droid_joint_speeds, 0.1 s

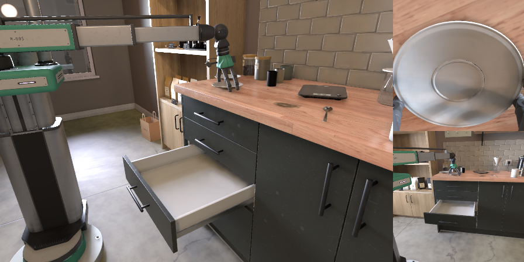R joints -81 197 248 0 -81 -90, 194 954 921, 3 16 -99, -99 15 0, 126, tips 18 -81 142, 18 81 142, -18 78 143, -18 -80 143. Torso joints 833. Camera 1229 396 1149, -87 33 -36, 36 93 -3

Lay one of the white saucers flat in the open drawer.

[0.00, -0.003, -0.003, -0.02, -0.01, 0.00, 0.00, 0.000, 0.000, 0.000, 0.000, 0.000, 0.000, 0.000, 0.000, 0.000, 0.000, 0.000, 0.000, 0.022]
